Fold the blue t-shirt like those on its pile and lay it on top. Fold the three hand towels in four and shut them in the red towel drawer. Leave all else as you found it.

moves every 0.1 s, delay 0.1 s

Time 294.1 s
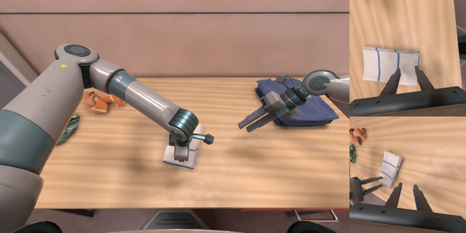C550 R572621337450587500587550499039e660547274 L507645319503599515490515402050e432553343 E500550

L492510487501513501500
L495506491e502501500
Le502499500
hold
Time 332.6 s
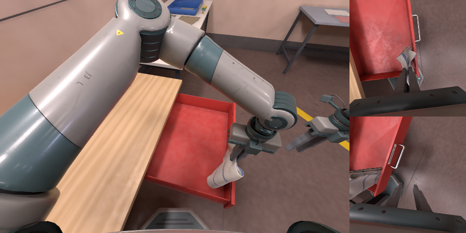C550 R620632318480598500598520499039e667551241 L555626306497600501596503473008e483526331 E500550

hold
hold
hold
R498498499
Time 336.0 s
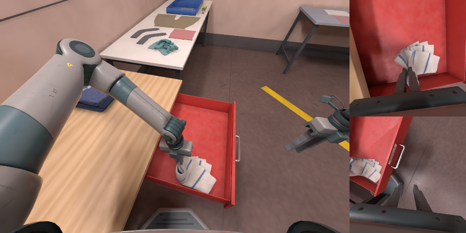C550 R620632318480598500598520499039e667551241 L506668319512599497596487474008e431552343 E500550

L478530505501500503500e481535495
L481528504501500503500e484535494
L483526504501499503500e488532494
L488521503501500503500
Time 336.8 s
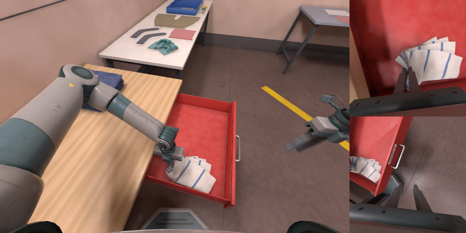C550 R620631318480598500598520499039e667551241 L495683322506600498596494474008e424568341 E500550

hold
hold
L500494499
L502489499
L504482499
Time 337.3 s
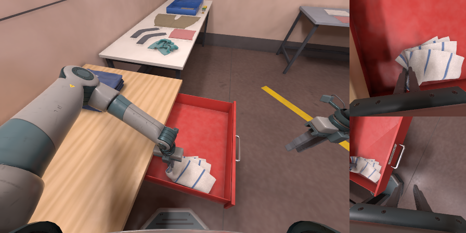C550 R620631318480598500598520499039e667551241 L495683322505600499596494474008e424568340 E500550

L505478499500501501500
L506474499
L507470500500502501500e506477504
L508467500e508473504
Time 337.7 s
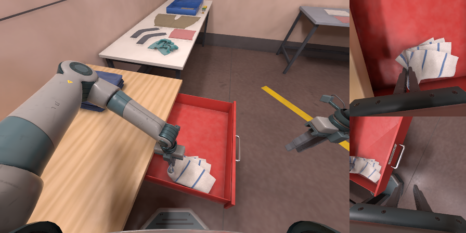C550 R620631318480598500598520499039e667551241 L497677322505600499596495473008e424564341 E500550

L509463501499502500500e507468504
Re500501502 L510459502499502500500
L511456502500503501500
L512452504500505501500
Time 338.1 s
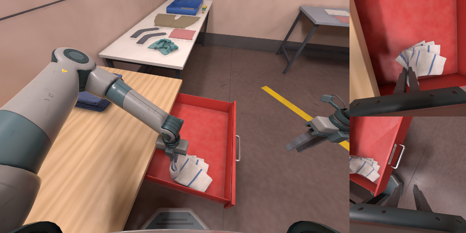C550 R620631318480598500598520499039e667551241 L500666322505600498596495471008e426554342 E500550

L513449505501508502500
L513447507501509502500
L514446508501510502500
L515448510501510502500
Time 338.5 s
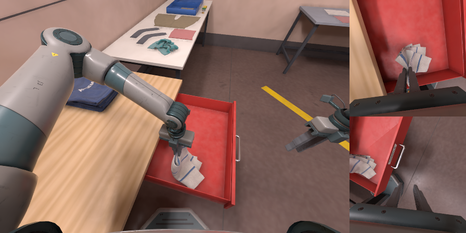C550 R620631318480598500598520499039e667551241 L504650324503600499594496465008e429542343 E500550

L515452512500510503500
L513460514501511503500e514470496
L512468516501512502500
L510475517501514502500
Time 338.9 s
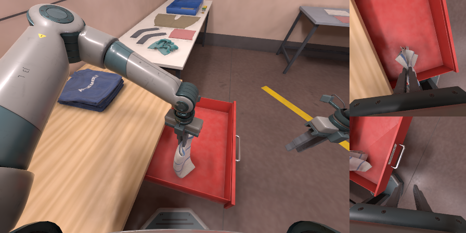C550 R620631318480598500598520499039e667551241 L509635328501600499590499455008e433531342 E500550

L510480519502516502500
L510484521502517502500
L510486523502518501500
L511487525502518501500
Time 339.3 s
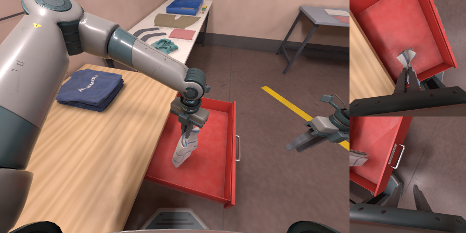C550 R620631318480598500598520499039e667551241 L512628334498600501581502442008e436526341 E500550

L511488527503519501500
L511489529503519501500
L511490530503519502500e513499500
L511491531502518502500e514500500
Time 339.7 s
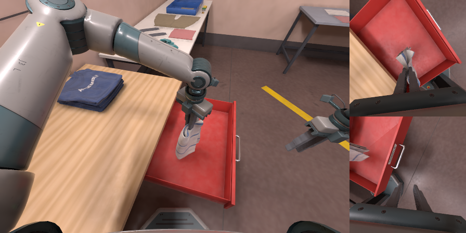C550 R620631318480598500598520499039e667551241 L516624343498600503568504427008e438526341 E500550

L512492532503518502500
L512493533503518501500
L512494534503518501500
L511495535503518501500
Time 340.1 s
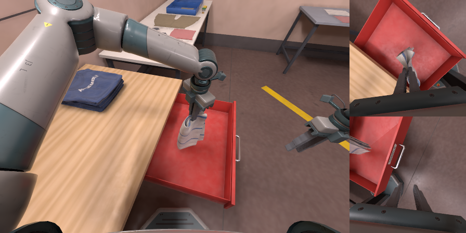C550 R620631318480598500598520499039e667551241 L520622353496600506552507415008e443526341 E500550

L511496536503518501500
L511497536503518501500
L511498537504518501500e518509501
L512499538505518501500e518508500
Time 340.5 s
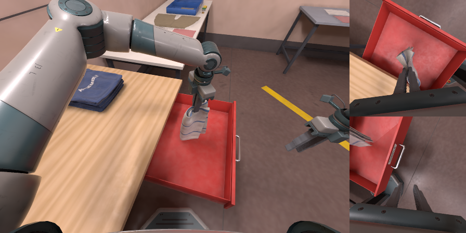C550 R620631318480598500598520499039e667551241 L524621365497600509535509407008e446529341 E500550

L512499539506518500500e518507500
L512500540506518500500
L512500541506518500500
L513501542506518500500
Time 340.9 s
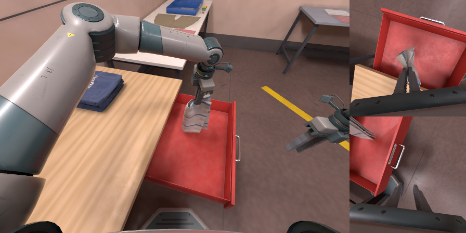C550 R620632318480598500598520499039e667551241 L528621378498599514516514402008e451532341 E500550

L513502543507517500500
L513502542506517500500
L512503540506516500500
L511503537506514500500
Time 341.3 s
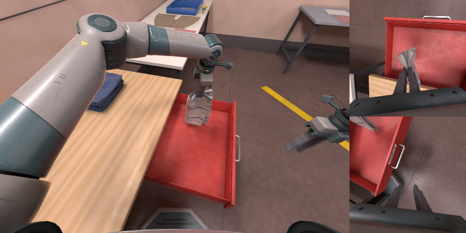C550 R620632318480598500598520499039e667551241 L533622391501598519497519402008e457537341 E500550

L510503534505513499500e522514497
L509503530505511499500e522513497
L508502527504510500500
L506503522504509500500
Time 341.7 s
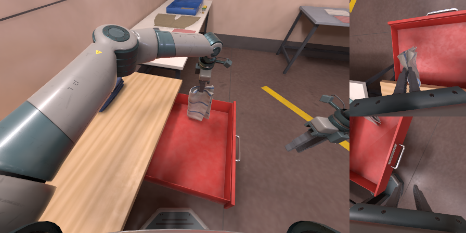C550 R620632318480598500598520499039e667551241 L536624403505597523483524404008e463542340 E500550

L505502518503507500500
L503500512503505500500
hold
hold
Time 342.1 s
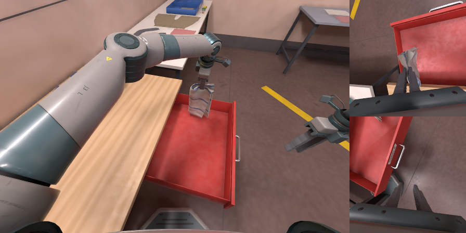C550 R620632318480598500598520499039e667551241 L538625410506596526475526407008e468546339 E500550

hold
hold
hold
hold
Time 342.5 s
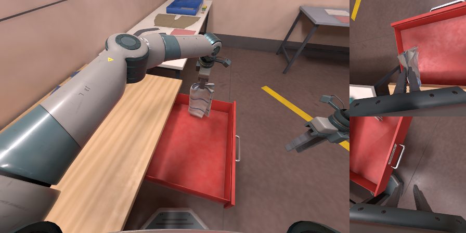C550 R620632318480598500598520499039e667551241 L539625411507596527475527407008e469546339 E500550

hold
L498498498
hold
hold
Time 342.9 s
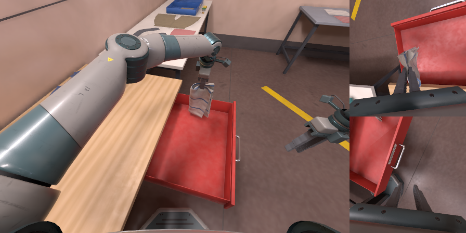C550 R620632318480598500598520499039e667551241 L539625411507596526475527407008e468546339 E500550

hold
hold
hold
hold
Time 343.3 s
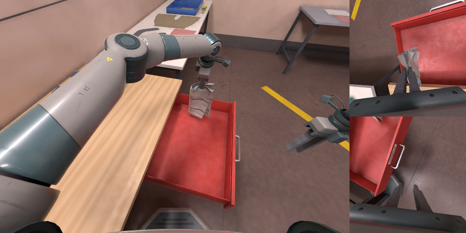C550 R620632318480598500598520499039e667551241 L538625410507596527475527407008e468546339 E500550

hold
hold
hold
hold
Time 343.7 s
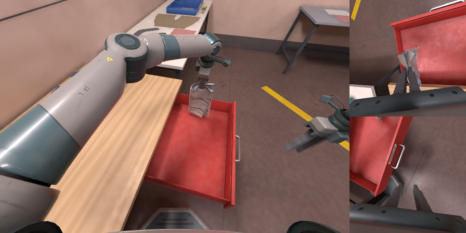C550 R620632318480598500598520499039e667551241 L538625410507596527475527407008e468546339 E500550

hold
hold
hold
L498502497501501499500
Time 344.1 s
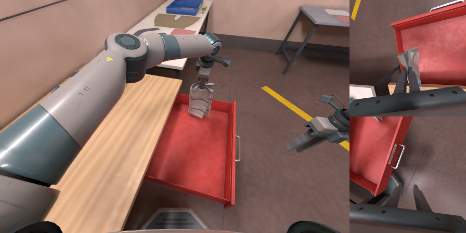C550 R620632318480598500598520499039e667551241 L538625410507596526475527407008e468546339 E500550

L498506496502501499500
L497510493504501499500
L497513491505501499500
L496515488506501498500
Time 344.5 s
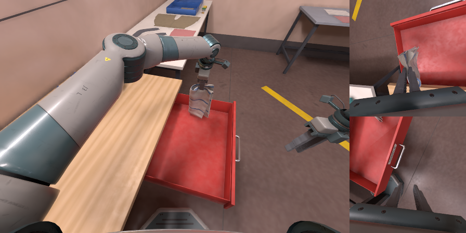C550 R620632318480598500598520499039e667551241 L538627410507596528475529408008e466546340 E500550

L495516486506501498500
L495516483507501497500
L494516480507501497500e483497504
L493515477508501497500
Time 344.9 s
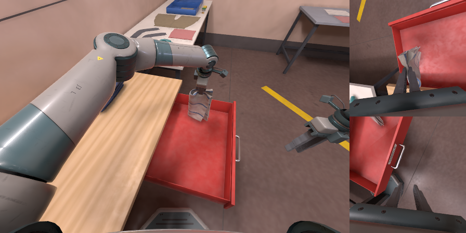C550 R620632318480598500598520499039e667551241 L537632406509594534475535410008e460546341 E500550

L492513475508500497500
L492512473508500497500
L492511473508500497500
L492511473508500498500
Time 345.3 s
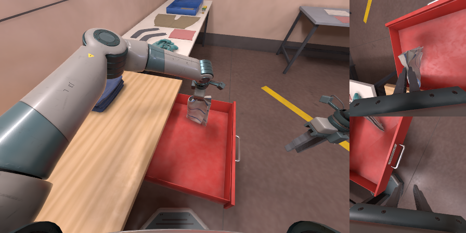C550 R620632318480598500598520499039e667551241 L535637399512590542476544413008e453544342 E500550

L492512474508500498500
L492513474508500498500e496505501
L493514475508500498500e496507500
Re500503502 L493515475508500498500
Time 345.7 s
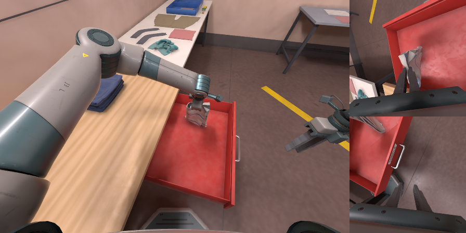C550 R620632318480598500598520499039e667551241 L533642391514586549477551417008e449544343 E500550

L493515476508500498500
L493515476508500498500
L493517477508500497500
L493517477508500497500
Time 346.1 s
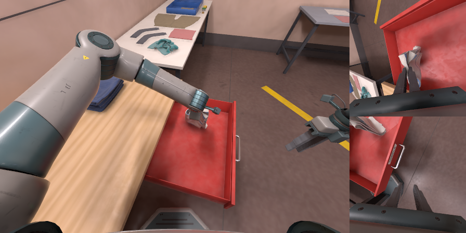C550 R620631318480598500598520499039e667551241 L531646383516581556478558422008e448546343 E500550

L494517478508500497500
L494518479507500498500
L495519479507500498500
L495520480507500498500
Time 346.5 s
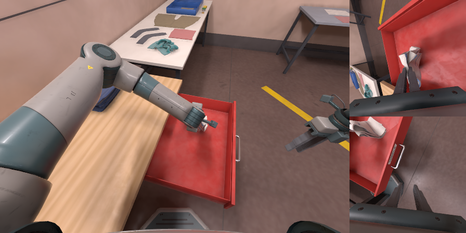C550 R620631318480598500598520499039e667551241 L529652376518576562480565427008e446554343 E500550

L495521480507500498500
L494522481506500498500
L495522482506500498500e506527496
L495522483506500499500e506528495
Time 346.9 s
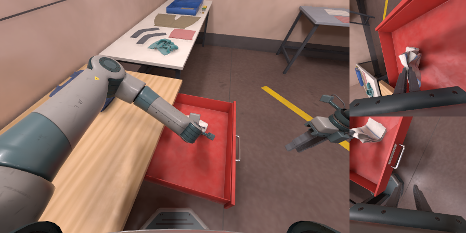C550 R620631318480598500598520499039e667551241 L528659370519571567481570431008e447563342 E500550

L496523484506500499500e501536493
L496523485506500499500e495542491
L495524486e493542490
L495524486505500498500e491542489
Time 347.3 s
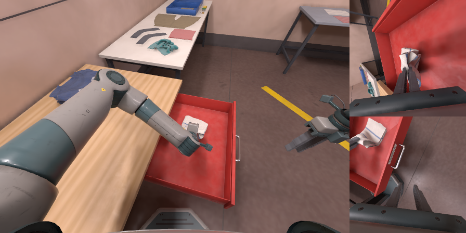C550 R620632318480598500598520499039e667551241 L526667365520567571482574435008e447573341 E500550

L496525487e490543487
L497524487504500499500e493540487
L497523489504500499500
L497521490504500499500
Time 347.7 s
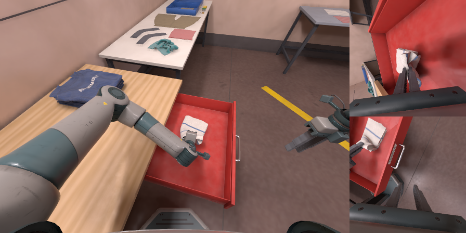C550 R620632318480598500598520499039e667551241 L525675361521565573483576438008e444587337 E500550

L497518492e497526489
L498515493502500499500e494524489
L498512495502500499500e493522489
Le495515492
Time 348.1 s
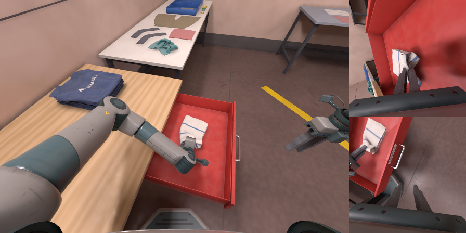C550 R620631318480598500598520499039e667551241 L525682358521563575483578440008e443595333 E500550

hold
hold
hold
hold
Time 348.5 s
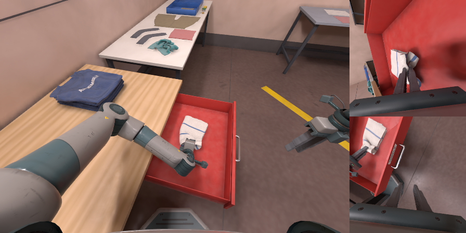C550 R620632318480598500598520499039e667551241 L525684358522562576484579441008e442599331 E500550

hold
hold
L500500500
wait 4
L499500497
L498501495
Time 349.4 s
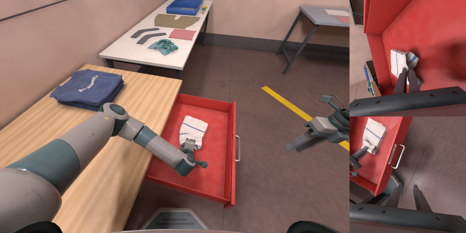C550 R620632318480598500598520499039e667551241 L525684358522562576484579441008e442599331 E500550

L498502494
L498502494500499501528
L498502495
hold
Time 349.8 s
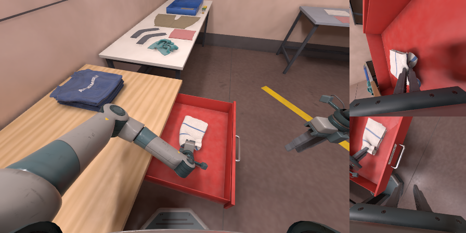C550 R620632318480598500598520499039e667551241 L524685356521562576484579441020e442600331 E500550

hold
hold
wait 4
L499498497
L498498495
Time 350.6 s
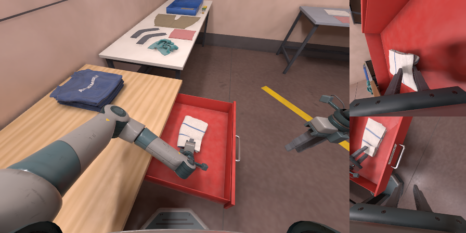C550 R620632318480598500598520499039e667551241 L524686356520562576484579440036e442601331 E500550

L497498491
L496499488499500500500
L495499485
L495499484498500500500
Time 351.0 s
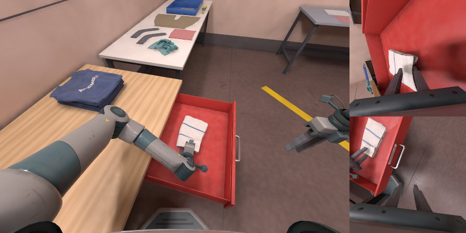C550 R620632318480598500598520499039e667551241 L524685353520562576483578440036e442601330 E500550

L494498483
L494498483498500500500
L494497483497500501500e499499501
L494495484496500501503e499495503
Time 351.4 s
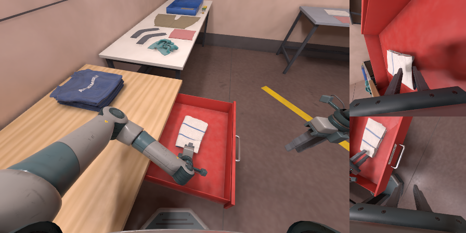C550 R620632318480598500598520499039e667551242 L522685348520564574483577438036e440602330 E500550

L494488485494500502500
L493481486492500502500
L492473487490500503500
L491468487490500503500
